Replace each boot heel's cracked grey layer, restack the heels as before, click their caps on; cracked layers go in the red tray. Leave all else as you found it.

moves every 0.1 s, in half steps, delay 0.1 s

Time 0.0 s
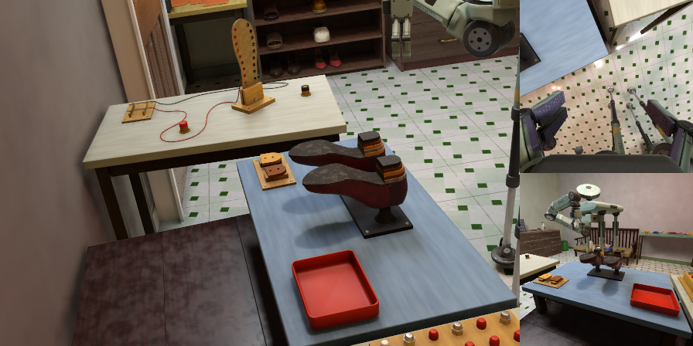C528 R582624624500600500527500596120e589591710

hold
B500501500
B501505501
B501510502
B502515503
B502520503
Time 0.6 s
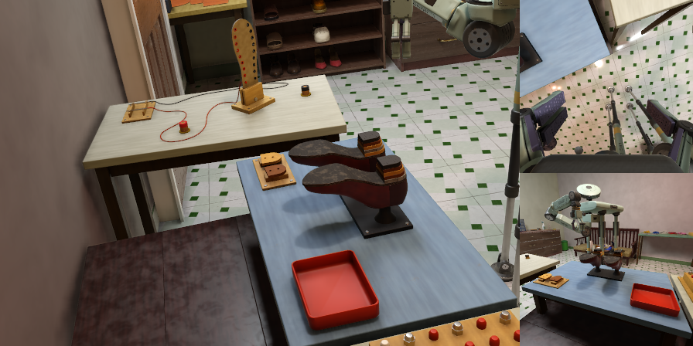C528 R581624622500600500527500596120e588591706

B503524504
B504528505
B504532505
B504536506
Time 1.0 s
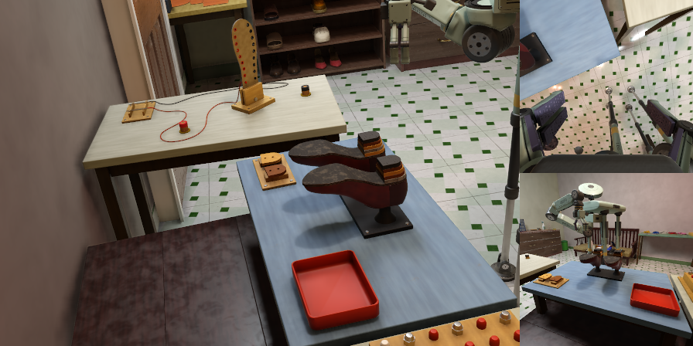C528 R577624610500600500526500597120e582591694

B504538506
B505540507
B505542507
B505543507
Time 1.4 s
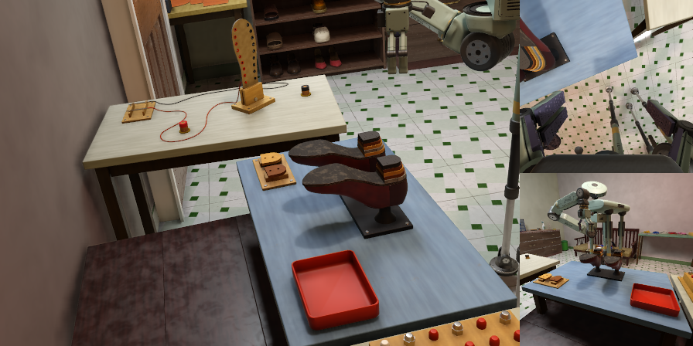C528 R572624595500600500524500597120e577591680

B505544507
B506544507
B506544508
B505543508
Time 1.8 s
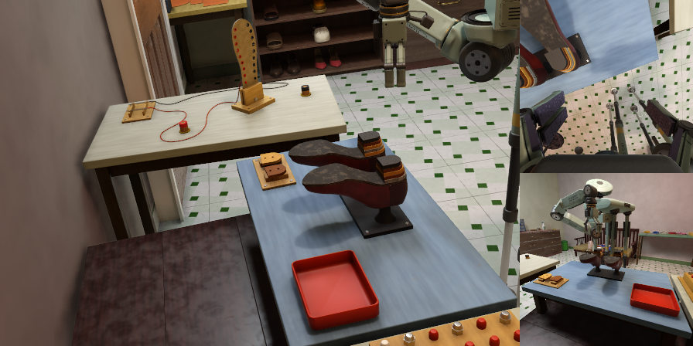C528 R565624572500600500522500598120e567591655

B505541507
B505539506
B504536506
B504533506
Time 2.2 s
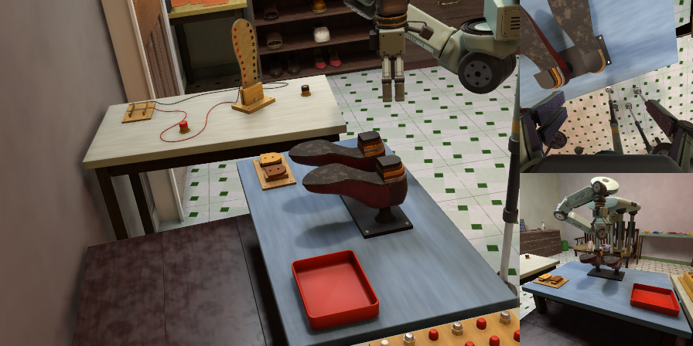C528 R560624555500600500520500598120e561591641

B503529505
B503526504
B503521503
B502516503
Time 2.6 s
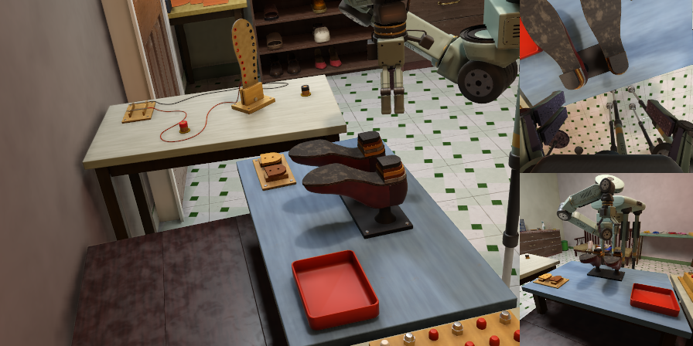C528 R557624539500600500518500598120e556591624

B501512502
B501507501
hold
hold
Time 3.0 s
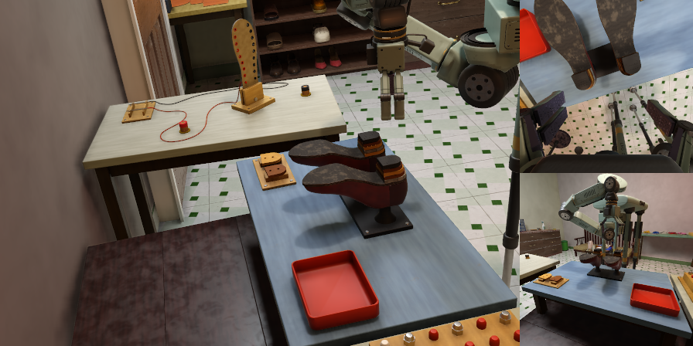C528 R555624535500600500518500598120e555591621

hold
hold
hold
R489512515500496500460
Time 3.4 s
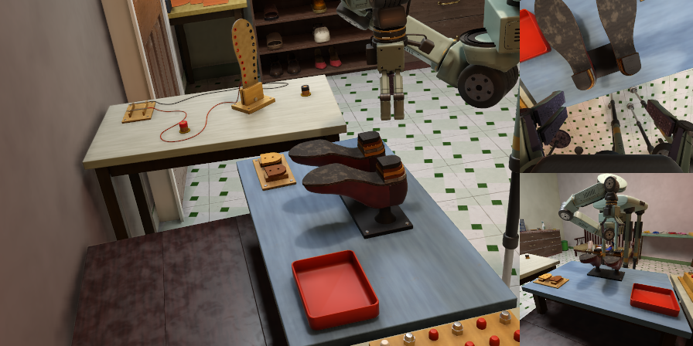C528 R555624535500600500518500598120e555591621

R479524532500490500460
R468534547500478500460
R465536549500466500460e509548544
R465540552500464500462e529526551
